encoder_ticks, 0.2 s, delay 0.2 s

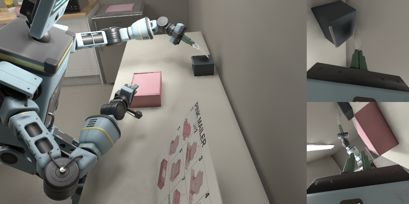R joints 79 52 -70 128 -130 13 -55, 455 -24 967, 38 92 -13, -37 2 -93, 20. L joints 100 41 -52 51 111 -50 54, 776 333 1011, 69 -61 -38, 47 -3 88, 0. Torso joints 387. Base. Camera 542 -958 1537, -1 82 -57, 99 -5 -9
2951,2638,1250,3505,564,2191,1426,20,3182,2512,1459,2634,3312,1479,2661,0,387,0,0,2048

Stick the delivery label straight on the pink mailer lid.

2944,2638,1258,3511,557,2198,1429,21,3178,2520,1460,2648,3312,1483,2668,0,387,-5,0,2063
